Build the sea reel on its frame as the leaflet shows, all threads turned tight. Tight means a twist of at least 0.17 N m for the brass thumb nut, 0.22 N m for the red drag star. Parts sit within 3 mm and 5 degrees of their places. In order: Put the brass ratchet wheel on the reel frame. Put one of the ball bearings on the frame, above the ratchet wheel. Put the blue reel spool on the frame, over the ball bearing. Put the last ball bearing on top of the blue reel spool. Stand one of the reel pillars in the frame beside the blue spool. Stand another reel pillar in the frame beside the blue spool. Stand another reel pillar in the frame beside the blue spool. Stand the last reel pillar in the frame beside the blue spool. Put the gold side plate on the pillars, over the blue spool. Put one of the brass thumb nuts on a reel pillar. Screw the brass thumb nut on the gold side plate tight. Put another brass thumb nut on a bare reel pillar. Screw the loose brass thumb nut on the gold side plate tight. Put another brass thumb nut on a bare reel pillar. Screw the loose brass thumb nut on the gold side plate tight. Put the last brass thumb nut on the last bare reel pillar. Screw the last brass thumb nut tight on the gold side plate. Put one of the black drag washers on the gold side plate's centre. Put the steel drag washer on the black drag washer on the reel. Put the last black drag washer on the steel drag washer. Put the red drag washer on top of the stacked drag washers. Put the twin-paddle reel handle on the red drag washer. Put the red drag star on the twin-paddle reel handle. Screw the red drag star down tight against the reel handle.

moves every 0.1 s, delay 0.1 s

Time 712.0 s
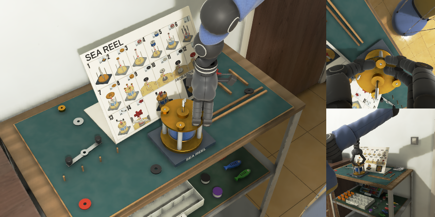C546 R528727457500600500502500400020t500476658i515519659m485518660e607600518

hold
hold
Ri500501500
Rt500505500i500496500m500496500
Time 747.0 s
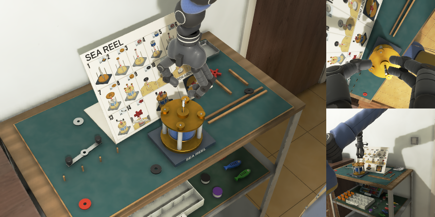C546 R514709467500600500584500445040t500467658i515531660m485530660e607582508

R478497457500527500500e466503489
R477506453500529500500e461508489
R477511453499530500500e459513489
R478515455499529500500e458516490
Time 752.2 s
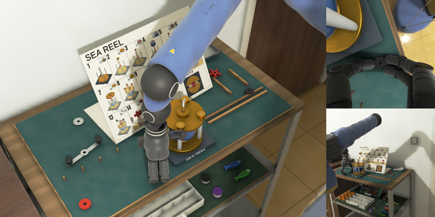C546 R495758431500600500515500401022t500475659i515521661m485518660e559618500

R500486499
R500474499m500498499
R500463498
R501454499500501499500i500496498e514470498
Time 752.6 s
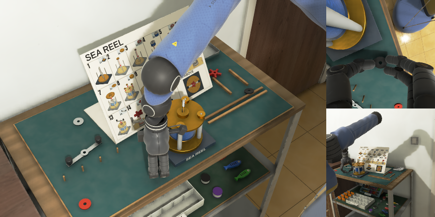C546 R495748431500600500516500401022t500475659i515521661m485519660e562612500

R501448500500502499500t500504498m500497499e517467498
R502446503500504500500e521467499
R503446505500507500500t500505498i500495498e523469500
R506451508500511499500e525474503
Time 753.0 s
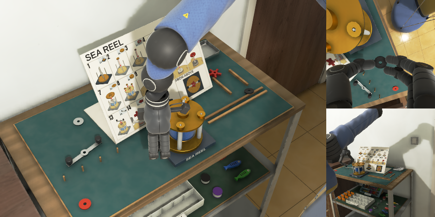C546 R496725432499600500509500400022t500475659i515521661m485518660e571597499

R509458512500515499500e526480506
R512468517500521500500e528488511
R515478522500526500500e529495514
R518486525500529499500e529501516
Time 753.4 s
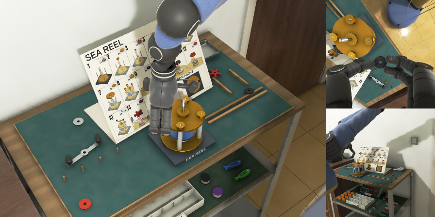C546 R502711440499600500479500402022t500475659i515521661m485518660e583590503

R519487526500530499500e530501516
R518488526500530499500e531488508
R518488525500530500500e532483504
R517490522501528500500e528492507
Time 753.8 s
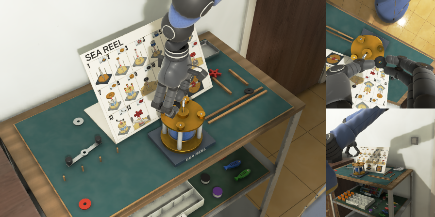C546 R510706452500600500439500421022t500475659i515521661m485518660e597586507

R514494519501524499500e521502510
R510502515500517499500e514508510
R506508510500511500500e508510509
R503510504501506500500e502509506
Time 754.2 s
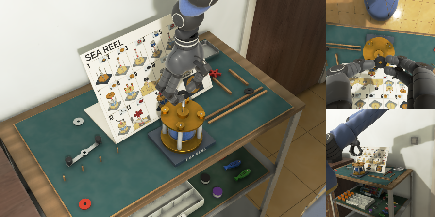C546 R514707459500600500420500441022t500475659i515521661m485518660e604588511

R501509499e499507504
R501507497e499506503
R500504498e499505503
R500502499500500500500e501504503
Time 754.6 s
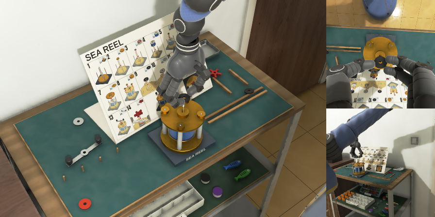C546 R515710459500600500418500442022t500475659i515521661m485518660e603590511

hold
hold
hold
hold
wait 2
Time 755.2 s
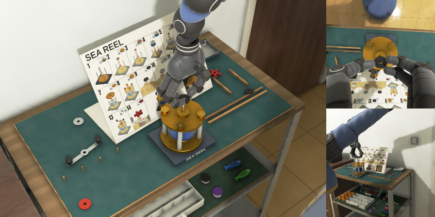C546 R515711459500600500418500442022t500475659i515521661m485518660e603590511

R500499499
R499500500
R499501500
R500502499
R500503498
R500504498
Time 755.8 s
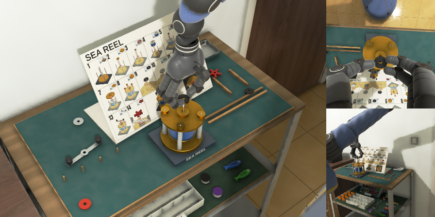C546 R515712459500600500418500442022t500475659i515521661m485518660e603591512

R500504499
R500504499
R500505498
R500505498
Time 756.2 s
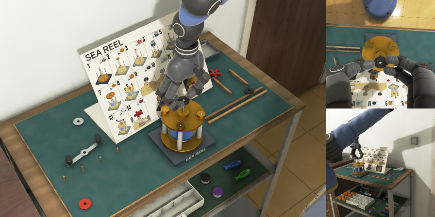C546 R514714460500600500418500442022t500475659i515521661m485518660e602592512

R500505498
R500504498
R500504498
R500504499
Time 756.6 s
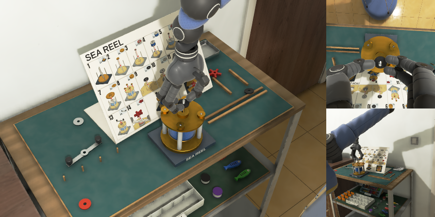C546 R514717459500600500418500442022t500475659i515521661m485518660e601594513

R500505499
R500505498
R500505498
R500504498
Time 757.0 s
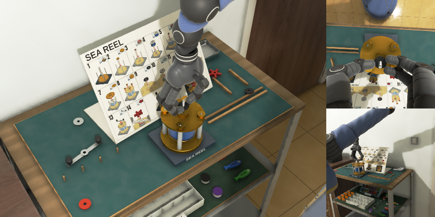C546 R515719459500600500418500442022t500475659i515521661m485518660e600596513

R500504498
R500505498e499502501
R500505499
R500504499
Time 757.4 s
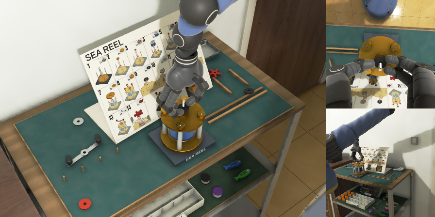C546 R514722459500600500418500442022t500475659i515521661m485518660e600596513

R500505498
R500505498
R500503499
hold
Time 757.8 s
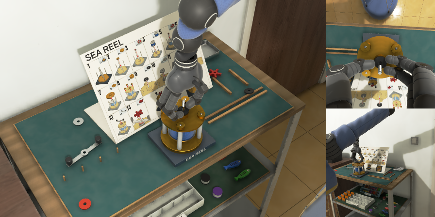C546 R514724459500600500418500442022t500475659i515520661m485518660e599597514

hold
Rt500503499i500497499m500499500
R500497498t500501500i500499500
R500490498t500499500i500501500m500501500
R500483498t500497500i500503500m500503500
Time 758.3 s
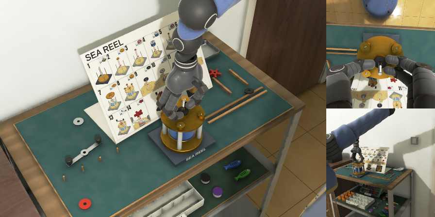C546 R514724459500600500418500442022t500475659i515521661m485518660e599597514

R500473498t500496500i500504500m500504500
R500467498t500491500i500511500m500512500e511483495
R495469498500502500500t500494499i500509499m500511500e506484493
R488478496500505500500e496490493
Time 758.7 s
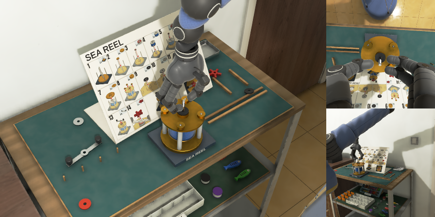C546 R514712459500600500418500442035t500469659i515528661m485526660e603590511

R475490494500509499500e480498491
R463500491500513499500e466504489
R455506489501517499500e457509486
R451507488501519500500e454512484
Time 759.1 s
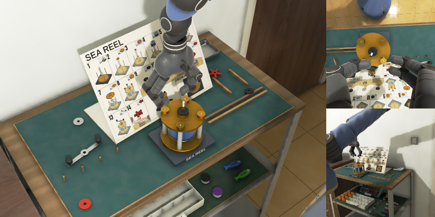C546 R502709457501600500410501456042t500466658i515532660m485531660e589590506

R450509488501520500500e455514483
R450508489501520500500e456504475
R450509489501520500500e457499470
R449508490502520501500e458505472
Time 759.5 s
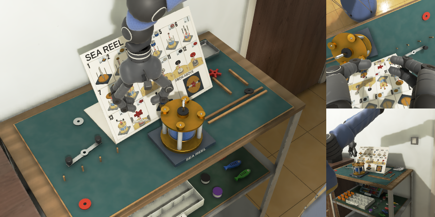C546 R480713453503600500401503484042t500466658i515532660m485531660e569592495

R449509495502520501500e459516476
R449510500502520501500e461521478
R450510507502521501500e463523479
R450509513502521501500e465523478
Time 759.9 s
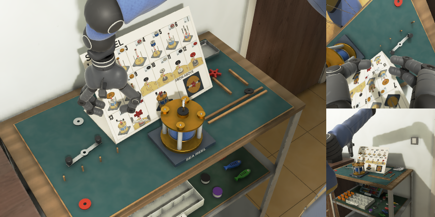C546 R458718452504600502401504514042t500466658i515532660m485531660e552599484

R453509519502521501500e467524478
R457509525502520501500e470525479
R461508531502519501500e472525480
R466508535502517501500e474526481
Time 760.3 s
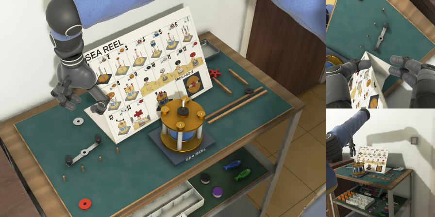C546 R439722462505600502410504544042t500466658i515532660m485531660e539609475

R473512533502514501500e478527484
R482519528502511501500e482528489
R492529520502506501500e488528497
R500537512502503501500e494527504
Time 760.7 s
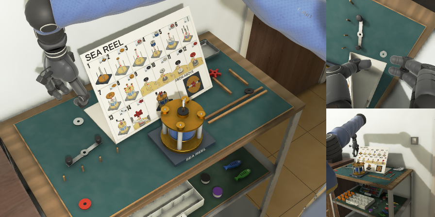C546 R428729475505600502420503561042t500466658i515532660m485531660e531619470

R505541507
R505538504
R505532502
R504524500
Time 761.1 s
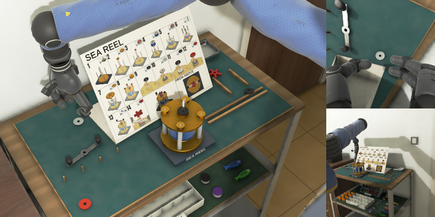C546 R429746478505600503421502562042t500466658i515532660m485531660e531629474

R502515500
R501509499
R501505500
R501503499
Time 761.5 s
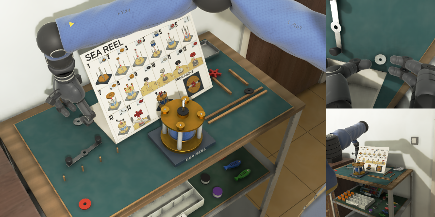C546 R430753478505600503421502562042t500466658i515532660m485531660e531632475

hold
hold
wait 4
R500500499
R500503499
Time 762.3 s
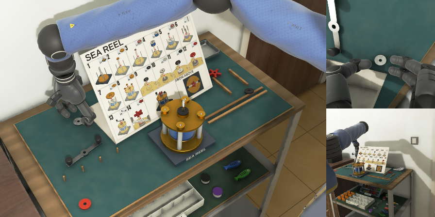C546 R430753478505600503421502562042t500466658i515532660m485531660e531633475

R501505499
R501505498
R501504498
R500504498
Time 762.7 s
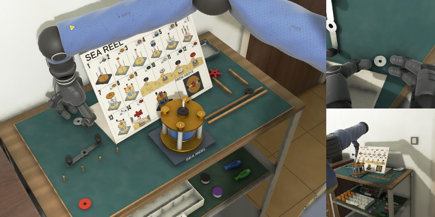C546 R430756478505600503421502562042t500466658i515532660m485531660e531634475

R500505499
R500505499
hold
R501498498
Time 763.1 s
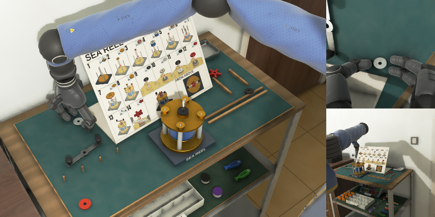C546 R430758478505600503421502562042t500466658i515531659m485531660e531636475

hold
Ri500500501
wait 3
Rt500506500i500495500m500495500
hold
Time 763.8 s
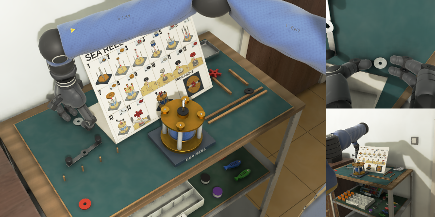C546 R430757478505600503421502562042t500467658i515532660m485531660e531636476

Ri500495500m500495500
Rt500503500i500495500m500495500
Ri500495500m500495500
Rt500502500i500495500m500495500
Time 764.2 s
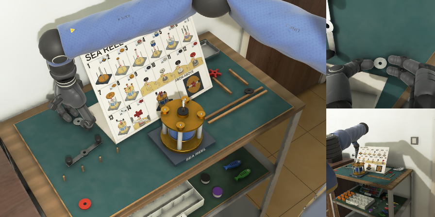C546 R430758478505600503421502562030t500473658i515525660m485525660e531636475

Rt500503500i500495500m500495500
Rt500504500i500495500m500495500
Rt500504500i500495500m500495500
Rt500499499i500495500m500500499
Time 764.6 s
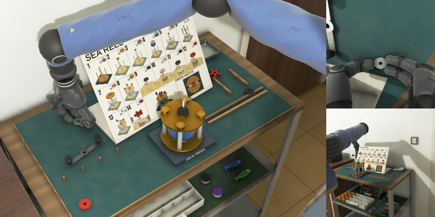C546 R430757478505600503421502562022t500475659i515520660m485520661e531636475

Rt500501498i500499499m500498498
Rt500504498i500498498m500497498
R500496499t500504499i500500499m500498499
R500488499
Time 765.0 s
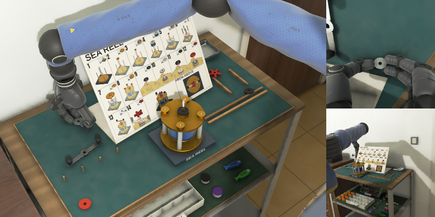C546 R430757478505600503421502562022t500474659i515519660m485520660e531635475

R499477498
R498464496m500497499
R496454495
R494447494e495474484
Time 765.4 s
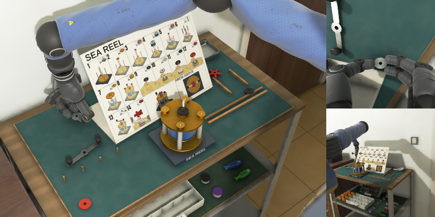C546 R429746477504600503421501562022t500475659i515519660m485520660e532628474

R497449491500499499500i500498499e497474484
R503456484500496499500t500503498e502473489
R512467476499492500500t500504498i500497499m500495498e508467495
R522477468499487500500e515466503
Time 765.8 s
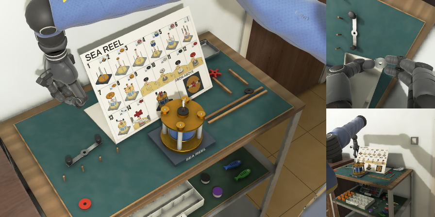C546 R429727473504600503419501558022t500475659i515519660m485520660e534613471

R533484463499484500500e521472512
R540487464498482500500t500505498e525476518
R544487468498480499500
R548486474498478499500
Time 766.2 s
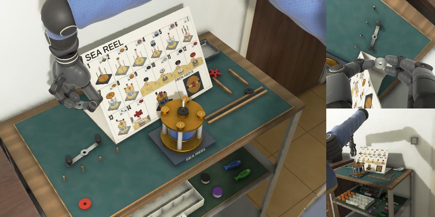C546 R443720458503600503407502537022t500475659i515519660m485520660e546600478

R551487481498478499500
R553486489498478499500e538479524
R554486496498478499500e540478523
R554486502498478499500e543480523
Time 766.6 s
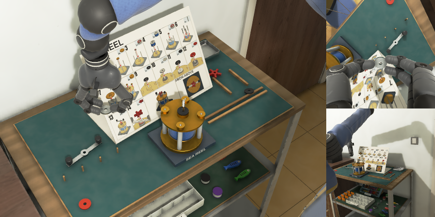C546 R465714451502600503400502505022t500475659i515519660m485520660e563589488

R554487506498479499500e545484524
R554487508498479499500e546491527
R553486510499479499500e548495528
R553487510499480499500e548493523
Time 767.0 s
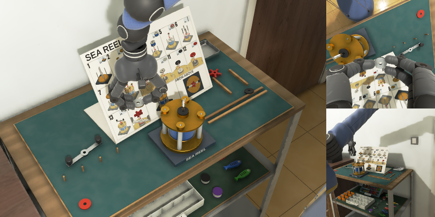C546 R488709454501600501404501473022t500475659i515519660m485520660e583584499

R551488509499481499500e547491518
R545489508499482500500e544492515
R537495507499485500500
R526504505500490499500
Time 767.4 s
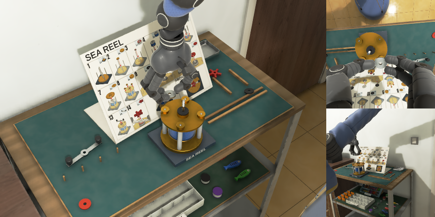C546 R509704458499600500415500448022t500475659i515519660m485520660e603580505

R515511502500494499500
R505512500
R501509499
R500505498500500499500
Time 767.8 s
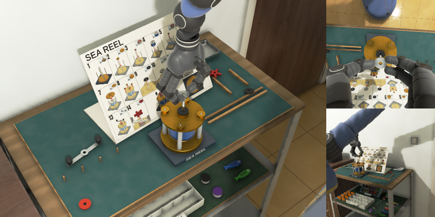C546 R515709460500600500419500442022t500475659i515519660m485520660e604583507

R501502498
hold
R500499499
hold
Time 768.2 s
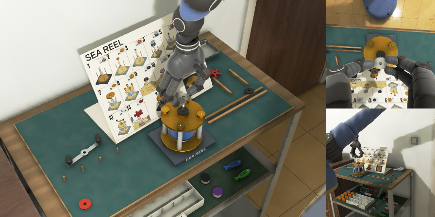C546 R515710460500600500419500442022t500475659i515519660m485520660e604583508

hold
hold
R500499498
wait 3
R501500498
R501501497
R501502497
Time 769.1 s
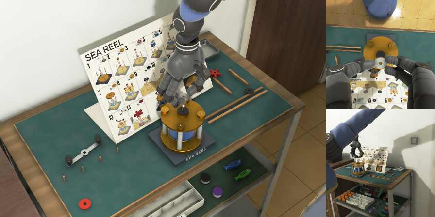C546 R515711459500600500419500442022t500475659i515519660m485520660e603584508

R500503498
R500504499
R500504499
R500504498e499502501
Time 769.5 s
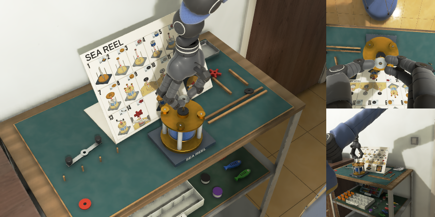C546 R515712459501600500419500442022t500475659i515519660m485520660e603584508

R500505498
R500505498
R500505499
R500504499
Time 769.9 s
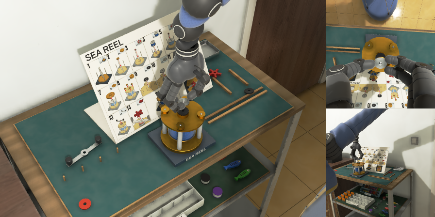C546 R515715459501600500419500442022t500475659i515519660m485520660e602586508

R500504499
R500504498
R500505498
R500505499
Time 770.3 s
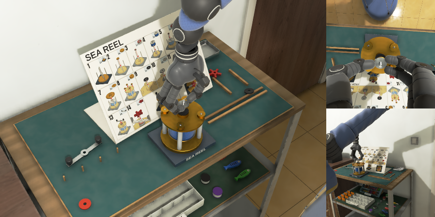C546 R515718459501600500419500442022t500475659i515519660m485520660e601587509

R500504499
R500504499
R501505498
R500505498
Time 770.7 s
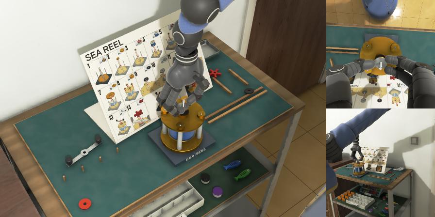C546 R515720459501600500419500442022t500475659i515519660m485520660e600589510

R500505498
R500504499
R500504499
R500502498
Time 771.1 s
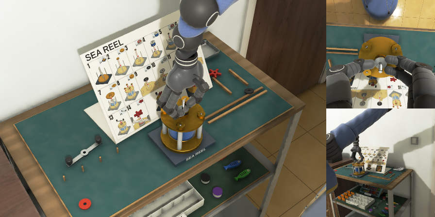C546 R515723459501600500419500442022t500475659i515519660m485520660e599591510

R500500498
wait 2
Rt500503499i500498499m500497499
R500497499501500501500t500501500i500499500m500499500
R500491499t500499500i500501500m500501500e504494498
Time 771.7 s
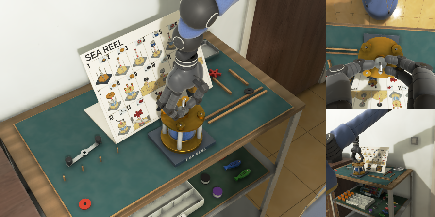C546 R515723459500600500419500442022t500475659i515519660m485520660e599591510

R500483498500500500500t500497500i500503500m500503500e507490497
R500476498t500495500i500504500m500505500e509488496
R501473498t500491500i500511500m500511500e511488497
R504476501t500494500i500510500m500509500e513490499
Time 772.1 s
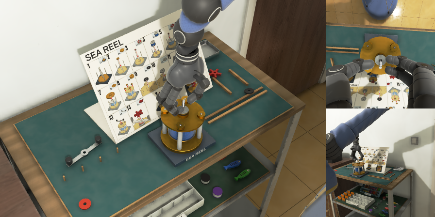C546 R515716459500600500419500442029t500471659i515522660m485524661e603585508

R508483504499500499500e516494502
R518489511498500499500e525499507
R528494518497500498500e534503512
R537498524497500497500e542507516
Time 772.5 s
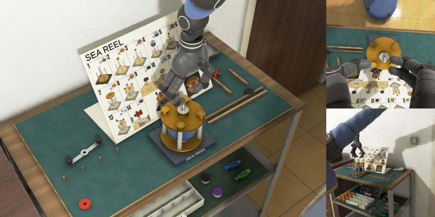C546 R521709463501600498419500442042t500466659i515531660m485532661e614583511

R542501527496500497500e546510515
R543502528496500497500
R543504528496500496500
R541506528497500496500e541514511
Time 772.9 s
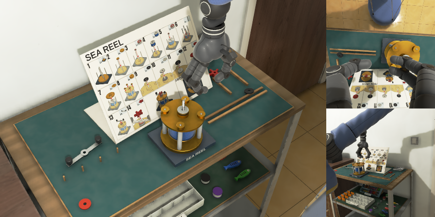C546 R539710475504600492419499442043t500466659i515531660m485532661e634588517

R540509529497501496500e540513509
R538512530497501496500e537515508
R536515532497500496500e533517508
R533519533497500496500e528519508
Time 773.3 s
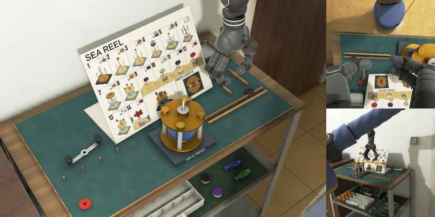C546 R556715488509599486418499442043t500466659i515531660m485532661e651594520

R528524533497500497500e522520508
R522529533497500497500e513520508
R518533533498500497500
R514536531499500497500
